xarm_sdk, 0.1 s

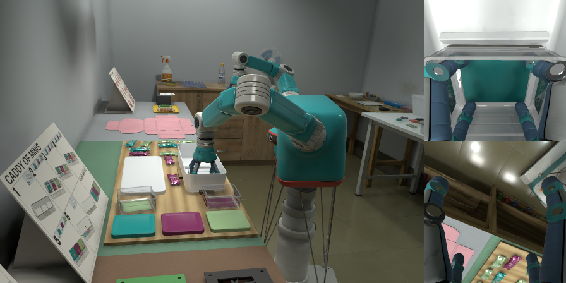R 333 -441 993, 1 0 -100, 0 100 0, 126, tips 0 -73 123, 72 0 123, 0 72 123, -72 0 123. L 400 277 818, 0 0 -100, -46 -89 0, 81, tips 0 48 124, 47 0 126, 0 -46 126, -47 0 125. Base. Camera 252 1431 1323, 10 -95 -30, -99 -12 5
right.set_servo_cartesian([333.2, -441.2, 993.2, 180.0, 0.4, -179.9])
right.set_gripper_position(850)
right.move_thumb(0.0, -72.6, 123.2)
right.move_index(72.4, 0.0, 123.3)
right.move_middle(0.0, 72.4, 123.3)
right.move_ring(-72.4, 0.0, 123.3)
left.set_servo_cartesian([400.1, 277.4, 818.1, 179.9, 0.1, -27.7])
left.set_gripper_position(548)
left.move_thumb(0.0, 48.3, 124.0)
left.move_index(47.1, 0.0, 125.7)
left.move_middle(0.0, -46.4, 125.7)
left.move_ring(-47.5, 0.0, 125.5)
base.move(0.0, 0.0, 0.0)

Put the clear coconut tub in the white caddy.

right.set_servo_cartesian([333.1, -441.3, 993.3, 180.0, 0.4, -179.9])
left.set_servo_cartesian([400.7, 277.4, 818.8, 179.9, 0.1, -27.7])
left.set_gripper_position(546)
left.move_thumb(0.0, 39.3, 124.0)
left.move_index(45.1, 0.0, 123.7)
left.move_middle(0.0, -44.4, 123.7)
left.move_ring(-44.5, 0.0, 123.5)
base.move(0.2, 0.0, 0.0)
